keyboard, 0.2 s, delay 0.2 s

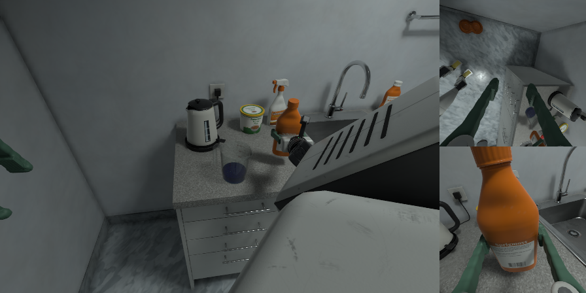R 277 463 730, 9 28 96, 100 -4 -8, 98. L -327 238 223, -8 95 31, -11 -31 94, 62. Camera 629, 0 59 81, 100 0 0

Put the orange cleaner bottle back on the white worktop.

R> d5 f19 s1 e1 j1 x14
